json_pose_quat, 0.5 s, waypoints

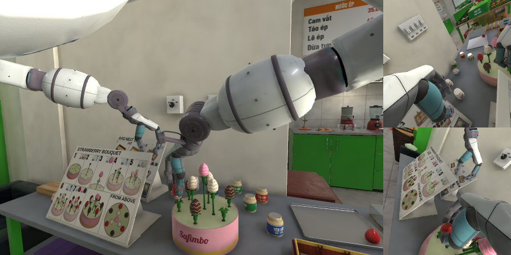R 552 -27 170, 1 2 -100, 69 72 2, 23, tips 22 34 153, 34 77 154, 9 78 154. L 718 188 247, 0 0 -100, -71 70 0, 30, tips 21 -33 153, 34 -83 155, 9 -84 155. Base. Camera 34 -296 417, 92 37 -9, 37 -93 -2
{"right": {"position": [0.552, -0.027, 0.170], "rotation": [0.001, -0.373, -0.928, -0.011], "gripper": 0.023, "thumb": [0.022, 0.034, 0.153], "index": [0.034, 0.077, 0.154], "middle": [0.009, 0.078, 0.154]}, "left": {"position": [0.718, 0.188, 0.247], "rotation": [0.001, -0.387, 0.922, -0.001], "gripper": 0.030, "thumb": [0.021, -0.033, 0.153], "index": [0.034, -0.083, 0.155], "middle": [0.009, -0.084, 0.155]}, "base": [0.000, 0.000, 0.000]}

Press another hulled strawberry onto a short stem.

{"right": {"position": [0.555, -0.031, 0.166], "gripper": 0.008, "thumb": [0.022, 0.044, 0.151], "index": [0.033, 0.074, 0.154], "middle": [0.009, 0.071, 0.151]}, "left": {"gripper": 0.031, "middle": [0.009, -0.083, 0.155]}}
